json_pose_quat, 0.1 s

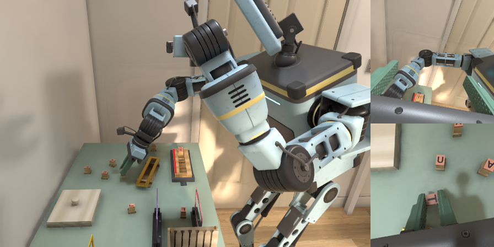R 646 -132 50, 52 -3 -85, -8 -100 -1, 19. L 464 59 530, -25 -94 -22, -97 25 2, 110. Base. Camera 737 743 651, -32 -85 -42, -94 34 4
{"right": {"position": [0.646, -0.132, 0.050], "rotation": [0.005, 0.961, -0.042, 0.273], "gripper": 0.019}, "left": {"position": [0.464, 0.059, 0.530], "rotation": [0.499, 0.483, -0.613, 0.376], "gripper": 0.110}, "base": [0.000, 0.000, 0.000]}

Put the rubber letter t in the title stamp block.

{"right": {"position": [0.614, -0.137, 0.084], "rotation": [-0.023, 0.961, 0.055, 0.272], "gripper": 0.009}}
